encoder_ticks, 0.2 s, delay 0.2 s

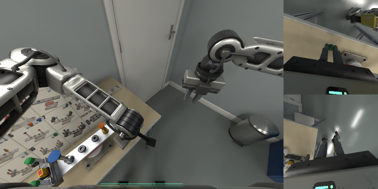R joints 89 56 -84 124 -88 94 83, 361 -201 1051, 0 0 -100, -26 -96 0, 24. L joints 86 14 -117 128 -114 80 -11, 257 60 903, 12 13 -98, -77 64 -1, 16. Torso joints 487. Base. Head 0 49. Camera 118 0 1358, 66 0 -75, 0 -100 0
3057,2686,1087,3454,1045,3119,2990,24,3028,2212,713,3499,756,2961,1922,16,487,0,0,2048,2048,2603

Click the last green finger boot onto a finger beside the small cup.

3058,2686,1088,3454,1046,3121,2991,24,3154,2247,888,3552,1006,3052,2039,0,487,0,0,2048,2048,2602
